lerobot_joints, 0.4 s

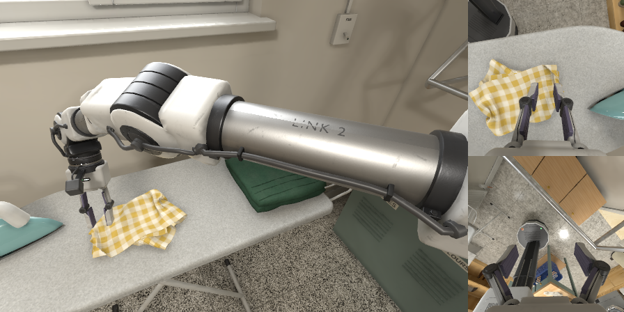R joints 154 0 88 0 -67 0, 563 -246 1331, 0 0 -100, 0 -100 0, 96. L joints 110 87 35 -39 -78 -34, 101 849 958, -33 -23 -92, -55 83 -1, 28. Torso joints 809. Camera -125 451 1461, 72 24 -64, 35 -94 4
{"right_j1.pos": 154.1, "right_j2.pos": 0.3, "right_j3.pos": 87.5, "right_j4.pos": -0.2, "right_j5.pos": -66.5, "right_j6.pos": -0.1, "right_grip.pos": 100, "left_j1.pos": 110.5, "left_j2.pos": 86.6, "left_j3.pos": 35.0, "left_j4.pos": -38.9, "left_j5.pos": -77.8, "left_j6.pos": -34.2, "left_grip.pos": 29, "t1.pos": 808.9}

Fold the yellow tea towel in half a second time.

{"right_j1.pos": 154.0, "right_j2.pos": 0.2, "right_j3.pos": 87.4, "right_j4.pos": -0.2, "right_j5.pos": -66.5, "right_j6.pos": -0.1, "right_grip.pos": 100, "left_j1.pos": 75.1, "left_j2.pos": 79.9, "left_j3.pos": 33.3, "left_j4.pos": -3.4, "left_j5.pos": -71.6, "left_j6.pos": -45.2, "left_grip.pos": 29, "t1.pos": 809.2}
